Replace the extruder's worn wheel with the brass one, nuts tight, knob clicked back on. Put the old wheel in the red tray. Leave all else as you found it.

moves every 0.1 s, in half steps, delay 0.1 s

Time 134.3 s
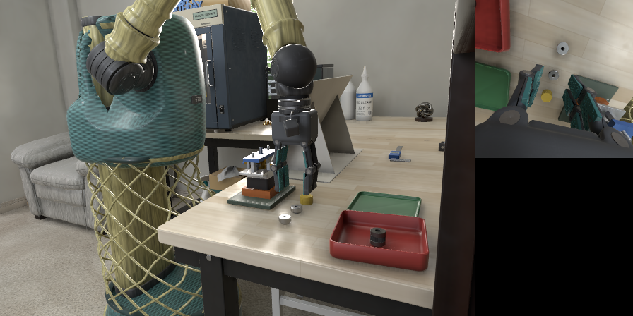C514 R528558425500600500414500552049e501401488

hold
hold
R499498502500502500500
R501500503
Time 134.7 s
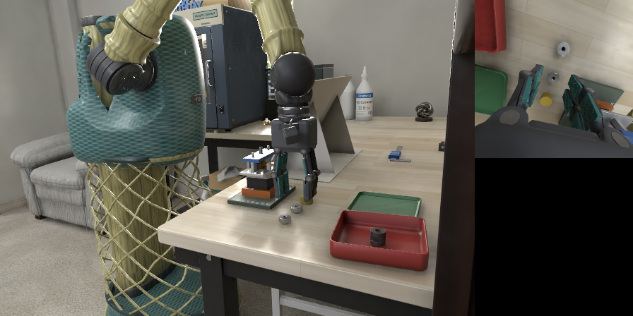C514 R527559426500600500415500552049e501401488

hold
hold
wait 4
R500516500500500500486
R501532498
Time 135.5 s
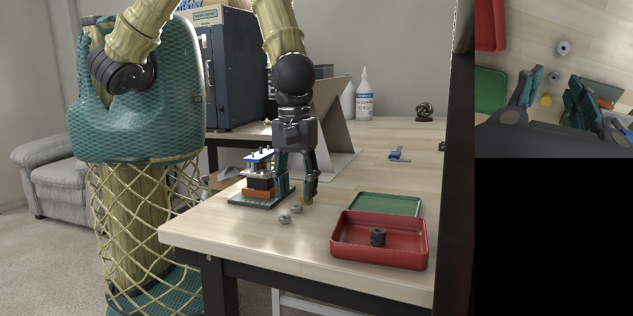C514 R527559426500600500415500553048e502402487

R501536498
R500528500
R499512502
hold
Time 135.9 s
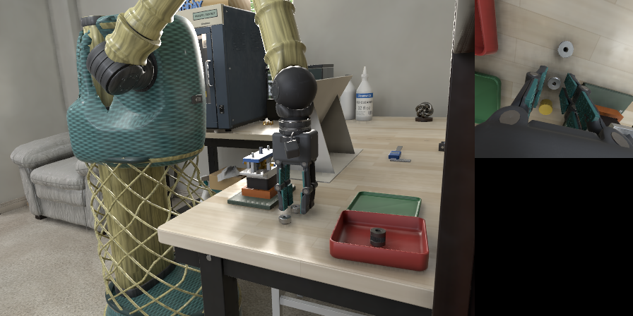C514 R527566426500600500415500553035e504406484

R500500500
hold
hold
hold
R500500500500500500478
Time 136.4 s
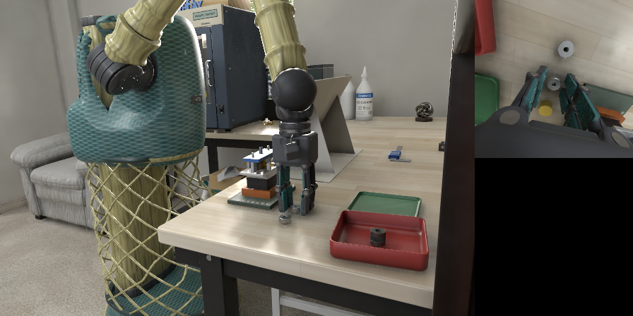C514 R527566426500600500415500553035e504406484

hold
hold
hold
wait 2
R500478500500500500490
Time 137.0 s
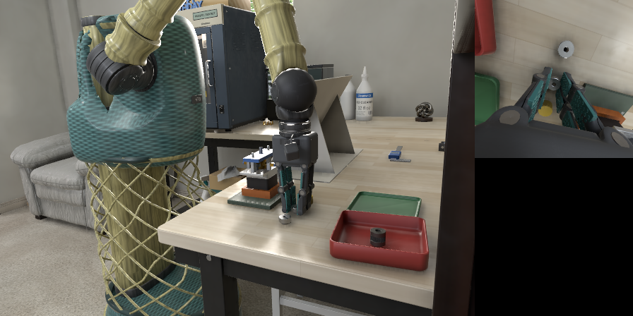C514 R527567426500600500415500553020e504406483

R499452502500498500500
R498418506500490500500
R497394510500478500500e451434547
R493382521500466500500e437424553
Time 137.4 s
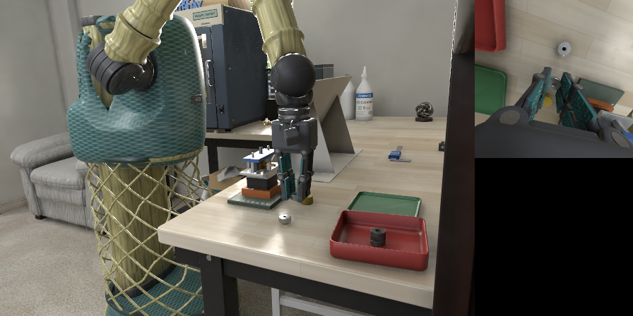C514 R527554426500600500412500548020e497396491

R487386540500456500500e428424561
R479412573499452502500e429430565
R472448602501452503500e434442563
R468478614502452501500
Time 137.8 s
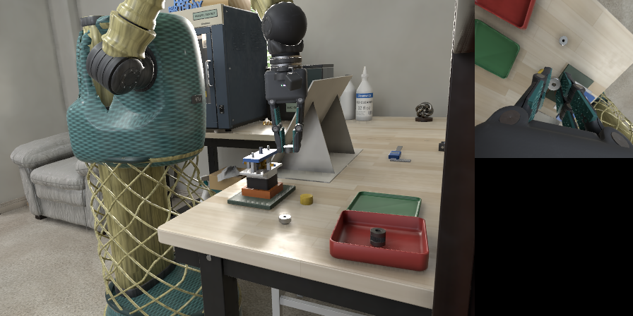C514 R524532438500600499401501517020e481380505

R469498612502456501500
R474512588502470501500
R483520560502484501500
R493516527
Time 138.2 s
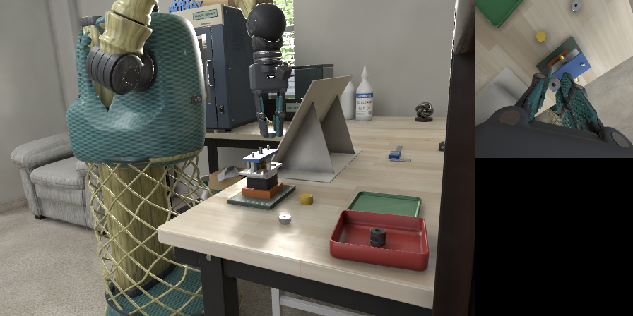C514 R517532459500600499401500490020e474375512

R499506508
hold
hold
hold
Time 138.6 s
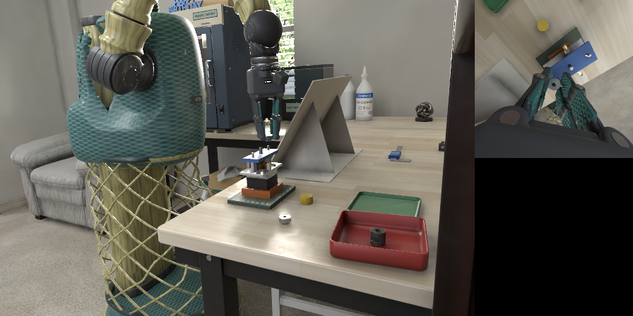C514 R517534461500600500401500489020e474375512

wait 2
R500502500
R500506500
R499510502
R499510502
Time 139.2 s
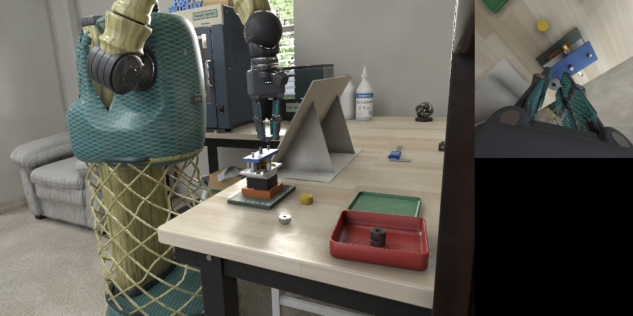C514 R517535461500600500401500489020e475376511

R499510502
R500510500
R500510500
R500510500
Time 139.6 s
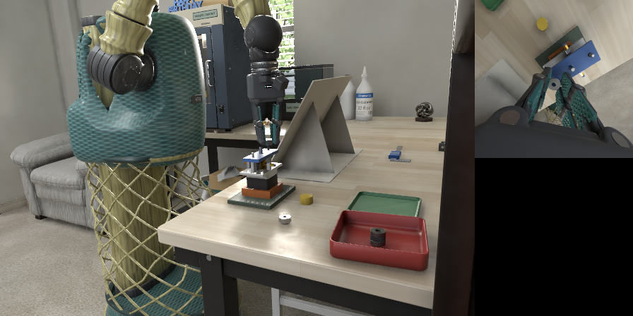C514 R517537461500600500401500489020e476377509

R500508500
R500508500
R500506500
hold
